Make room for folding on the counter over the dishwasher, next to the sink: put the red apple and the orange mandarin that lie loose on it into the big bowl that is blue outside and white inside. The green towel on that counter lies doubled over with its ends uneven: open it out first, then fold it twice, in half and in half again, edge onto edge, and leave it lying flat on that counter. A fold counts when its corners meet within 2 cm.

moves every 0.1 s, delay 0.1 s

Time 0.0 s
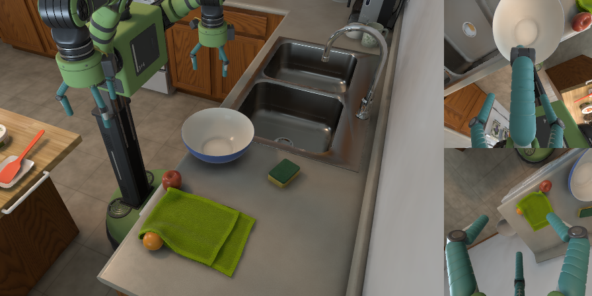C544 R431616398500600500541500591102e434575466 L493642486500600500460500408102e502602554

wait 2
R499501499500500501500
R496502497
R493503495499501503500
R490503493499502504500e508506495
R488504492498502506500e512509493
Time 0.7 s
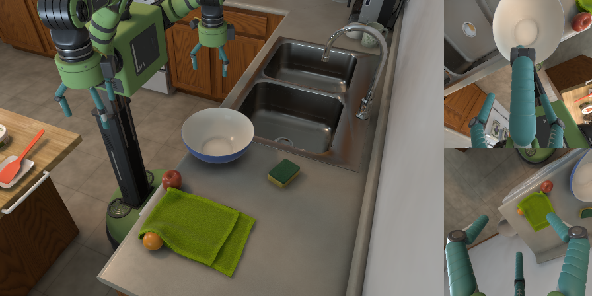C544 R430617398499600500541501591102e434575466 L493642486500600500460500408102e502602554

R485505491498502507500e513511492
R482505490498502509500e513512491
R478505489498503511500e514513489
R475503488497503513500e516516488
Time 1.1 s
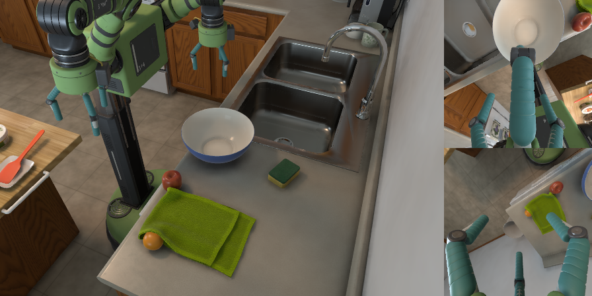C544 R425618394490600498543506590102e438579463 L493642486500600500460500408102e502602554

R473502488497503514500e518519487
R472499488496503516500e520522486
R471496489496503518500e520524485
R470492491496503520500e521527485
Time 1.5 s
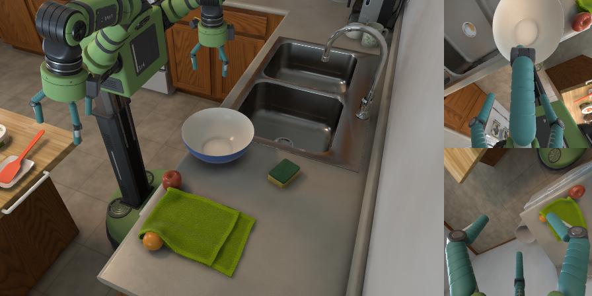C544 R416619390474596495544517588102e444585458 L493642486500600500460500408102e502602554

R469488493496502522500e521530485
R471483495496502524500e521534485
R474478496497501526500e520537484
R479472499497501528500e520540484
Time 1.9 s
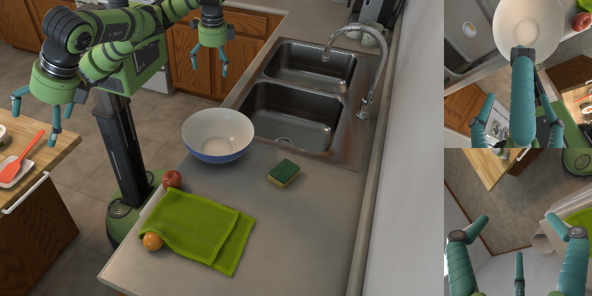C544 R405615387450586491541532585102e452595453 L493642486500600500460500408102e502602554

R485467501497500531500e519543484
R493462504497500533500e518547487
R499459508498501535500e515550487
R497457518495510534500e507552480
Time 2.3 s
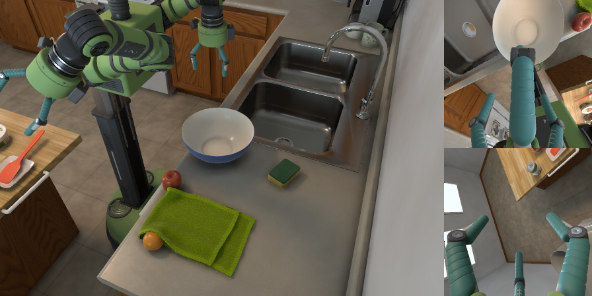C544 R399604387423562488526548584102e458610448 L493642486500600500460500408102e502602554

R487459534488524532500e496552469
R479461553478538531500e484552460
R484463566469545533500e473551455
R501466574462546536500e464550455 Le500500500
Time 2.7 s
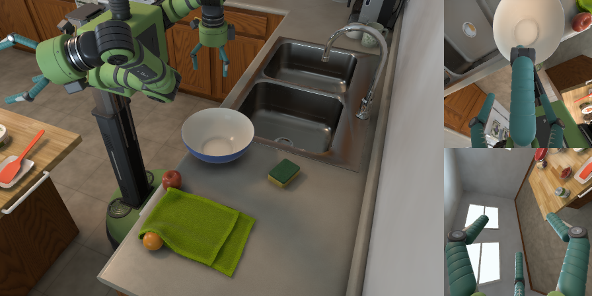C544 R395589398404526505522567571102e458628439 L493642486500600500460500408102e502602554

R524472576458543541500e456550457
R546483575456538546500e450546460
R563499569455533550500e446544466
R574518561454528555500e442538470
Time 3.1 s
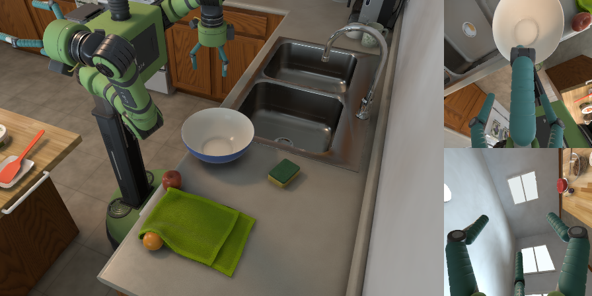C544 R400579424413495550505598519102e445646424 L493642486500600500460500408102e502602554

R579537552454524559500e438531474
R585550545459525562500e435524478
R593552540470534559500e436514482
R597549533478545546500e444501485
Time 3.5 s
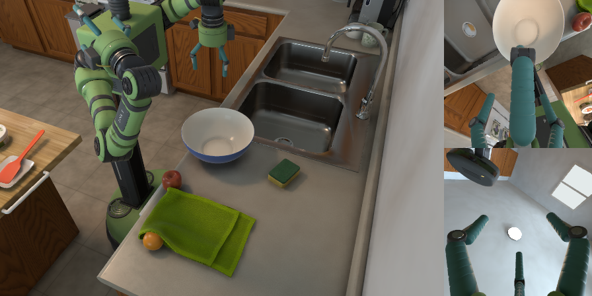C544 R428588444444480580439576476102e424658414 L493642486500600500460500408102e502602554

R590545524477550528500e454486487
R575540514471548512500
R560536503465543502500
R546538498460534496500e479468493
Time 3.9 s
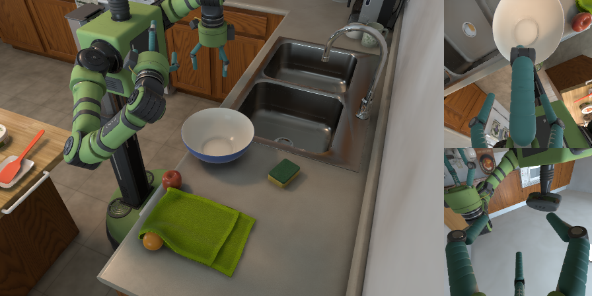C544 R459605454502494600408538504102e408656409 L493642486500600500460500408102e502602554

R531544499459520495500e487469495
R517548502461507497500e493472497
R508549502464499499500e497475498
R502548498466496501500e497477498
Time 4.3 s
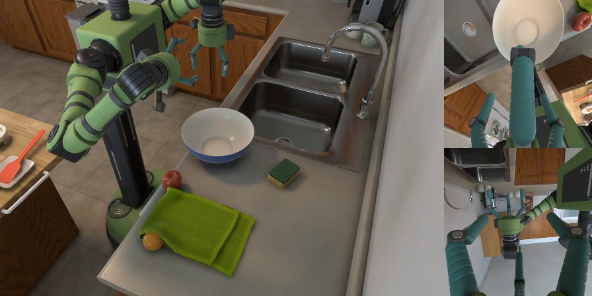C544 R472621454530538587412546510102e403645408 L493642486500600500460500408102e502602554

R498546492468495502500e496479499 Le499501500
R495542487469494503500e496481500
R493538483471494503500e496481501
R492534480473494504500e496483501
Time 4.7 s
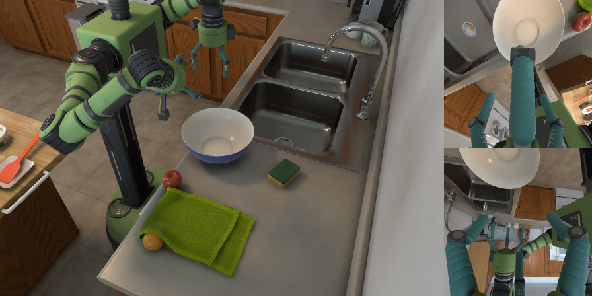C544 R472637452525570567411544486102e402638407 L493642486500600500460500408102e502602554

R490531478475495504500e495486501
R489527477477495504500e495487501
R488524477478495505500e495487501
R487521477480495505500e493489501
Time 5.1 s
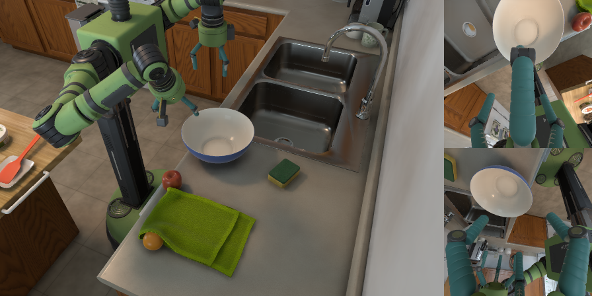C544 R469649445517589543411533468102e400633407 L493642486500600500460500408102e501602554

R488518477482495505500e494491501
R488515478484495505500e494492501
R488513479486496505500e495493501
R488510481487497505500e495494501
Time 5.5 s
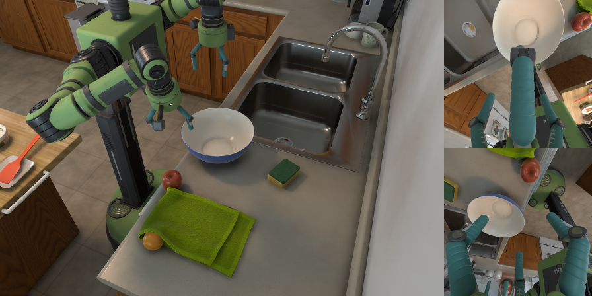C544 R465656437510597522412519456102e398629408 L493642486500600500460500408102e502602554

R489509483489497504500e495495501
R491507485490497504500e496495501
R492506487492498503500e497496501
R493504490493498503500e498496501
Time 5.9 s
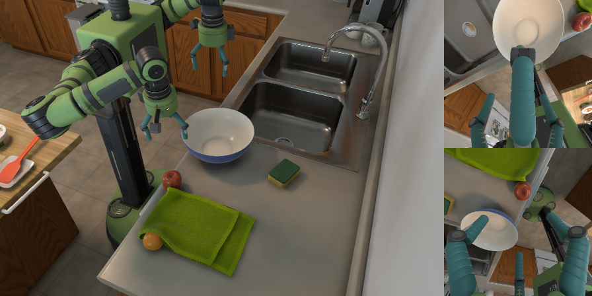C544 R461659430504600508413507451102e396627408 L493642486500600500460500408102e502602554

R494503492495499502500
R496502494496499502500
R498501496
R499501498
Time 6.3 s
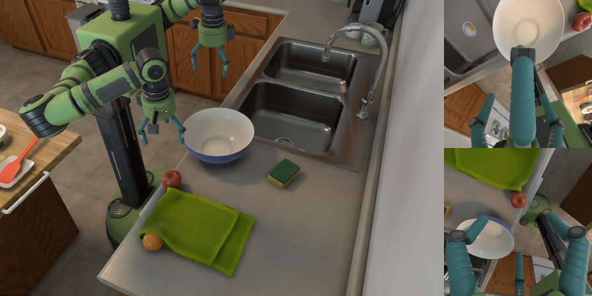C544 R459661427501600501414501449102e395626408 L493642486500600500460500408102e502602554

hold
hold
hold
R500501500 L500502500
R500507500e500505500 L500507500e501508500
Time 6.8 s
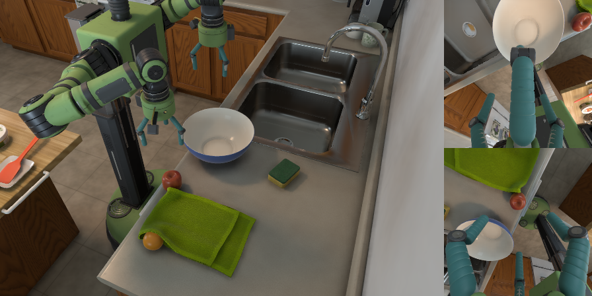C544 R459661427500600500414500449102e395626408 L493642486500600500460500408102e502602554

R500516500e500514500 L500516500e501516500
R500525500e499522500 L500525500e501524500
R500529500e500526500 L501530500e501527500
R500529500e500527500 L501530500e501528500
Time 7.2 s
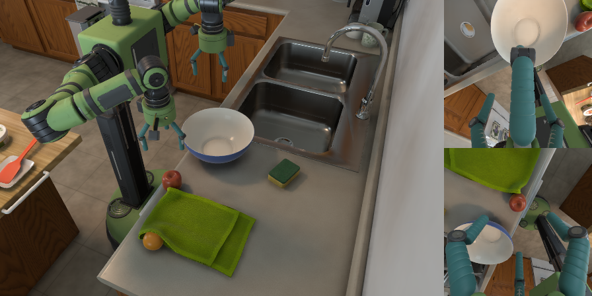C544 R459667427500600500414500449102e395630408 L493649486500600500460500408102e502607554

R500525500e501526500 L500525500e500526500
R500517500e502521500 L499517500e498521499
R500508500
hold
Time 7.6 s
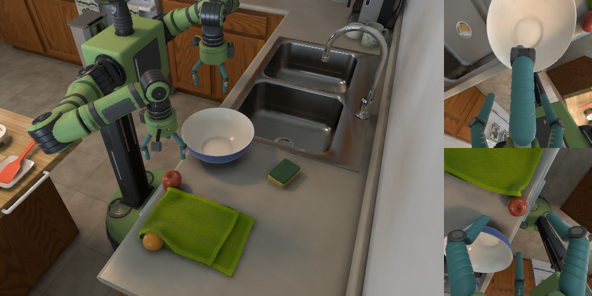C544 R459675427500600500414500449102e394640408 L493657486500600500460500408102e502616554

hold
hold
hold
hold
R500506500 L504500510
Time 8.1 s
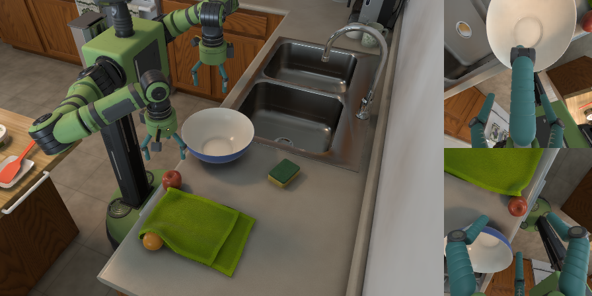C544 R459675427500600500414500449102e395641408 L493657486500600500460500408102e502617554

R500510501500500500497 L508500521
R500514502 L513500532
R501515502499499500497 L515500538
R501516501 L517500543
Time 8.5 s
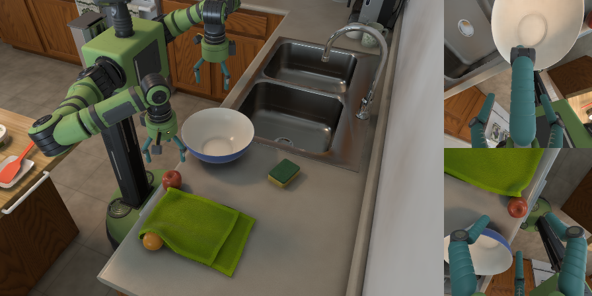C544 R458678427500600500414500449099e394642408 L495657492501600500460500408102e504618560

R500516500 L518500546
R500516500 L518500548e506501548
R500516501 L518500548e500496549
R500516502 L517499546e498497547
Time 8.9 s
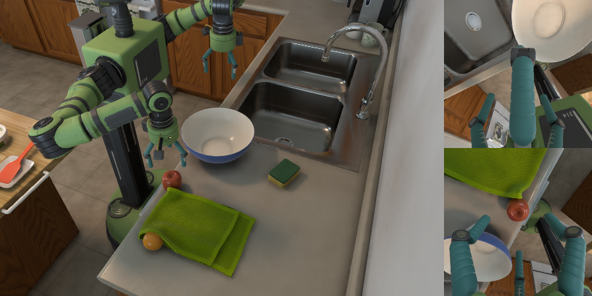C544 R459684427500600500415500448098e393644408 L501657508500600499460500408102e508619575

R500515501500500500496 L516500543e499503541
R500515501 L514500537e499506535
R500514500 L512500530
R501510500 L508500519
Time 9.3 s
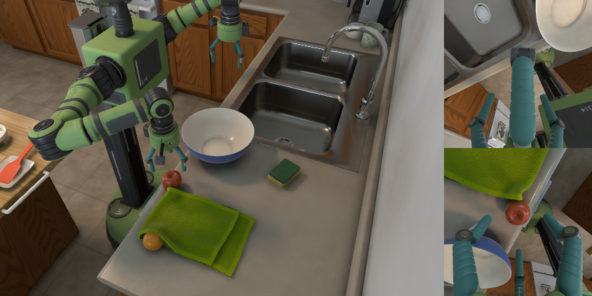C544 R459689427500600500415500448094e393645408 L507657524500600499460499408102e508620591

hold
hold
hold
hold
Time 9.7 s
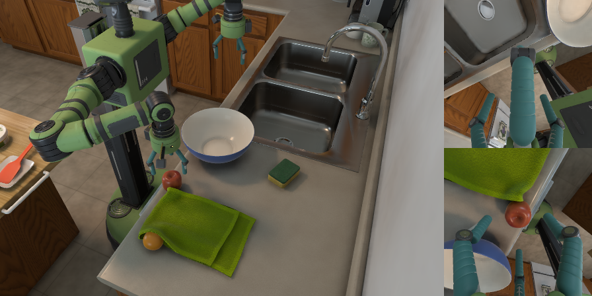C544 R459692428500600500415500448094e393646408 L509657528500600499460500408102e507621596

L500500500
R500504500
R500511500
R500520500
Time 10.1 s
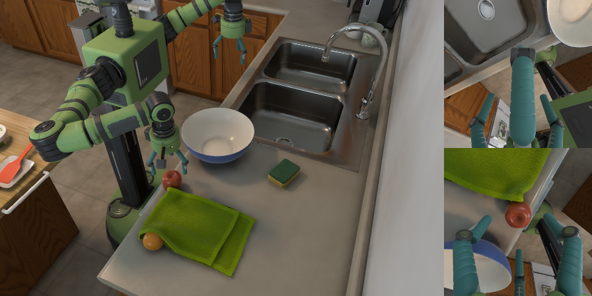C544 R459693428500600500415500448094e393646408 L509657528500600500460500408102e507621595

R500528500
R500532501
R499532501
R500528500
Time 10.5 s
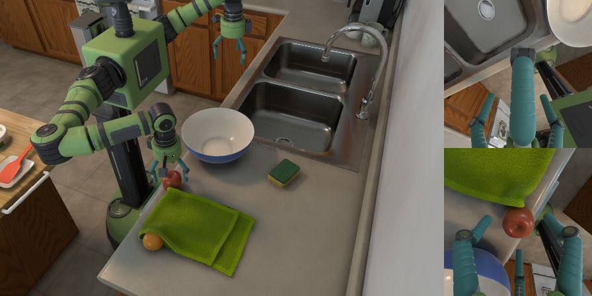C544 R459702428500600500415500448094e392649408 L509657528500600500460500408102e507621595

R500524500
R500517500
hold
hold
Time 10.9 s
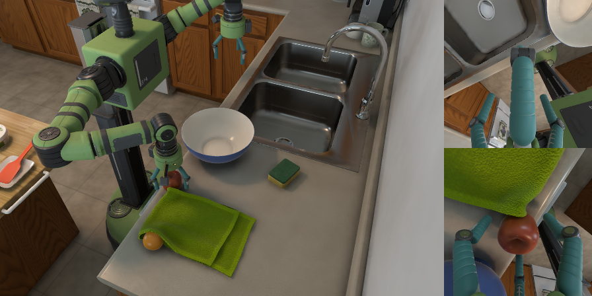C544 R459710428500600500415500448094e392651407 L509657528500600500460500408102e507621595

hold
R500500500500500500482
hold
hold
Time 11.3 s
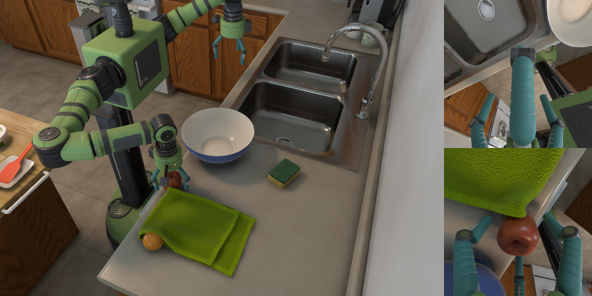C544 R459711428500600500415500448089e392651407 L509657528500600500460500408102e507621595

hold
R500500500500500500483
hold
hold
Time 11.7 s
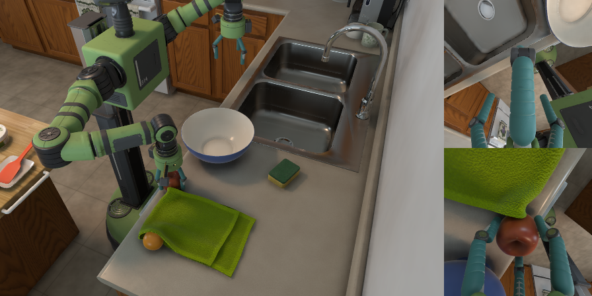C544 R459711428500600500415500448065e392651407 L509657528500600500460500408102e507621595

hold
R500500500500500500492
hold
R500495500
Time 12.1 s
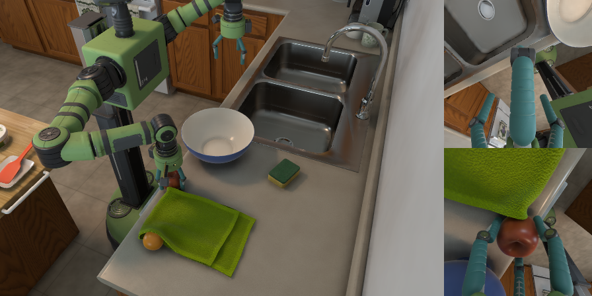C544 R459711428500600500415500448062e392651407 L509657528500600500460500408102e507621595

R500487500
R500474500
R500462501
R500458500e502486501
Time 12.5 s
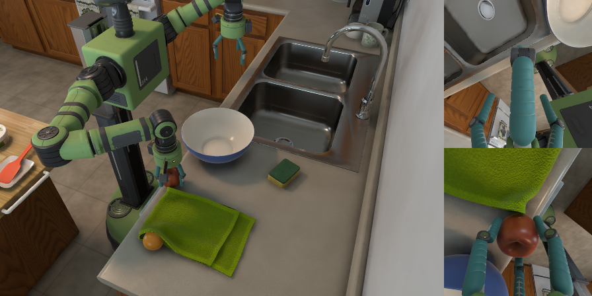C544 R459705428500600500415500448062e392650407 L509657528500600500460500408102e507621595

R501464500
R500476500
hold
R500496500
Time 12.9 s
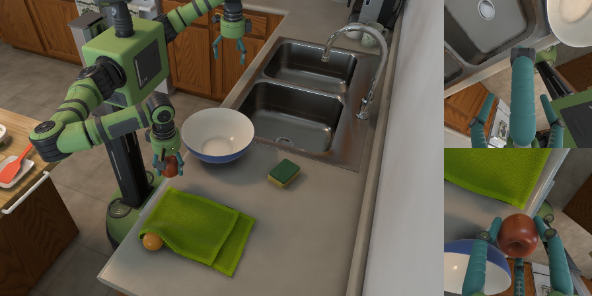C544 R459693428500600500415500448062e393646408 L509657528500600500460500408102e507621595

hold
hold
R502492502
R504482504
R510470510
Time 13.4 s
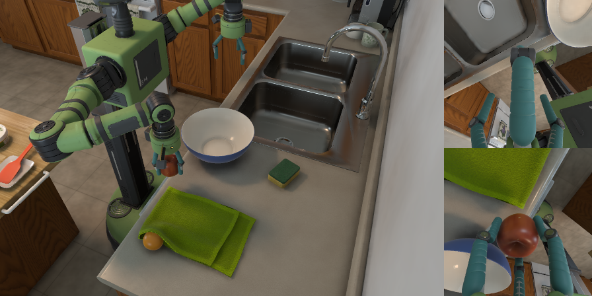C544 R459693428500600500415500448062e393646408 L509657528500600500460500408102e507621595

R517464518
R527469529
R535479538
R541490543e551479511
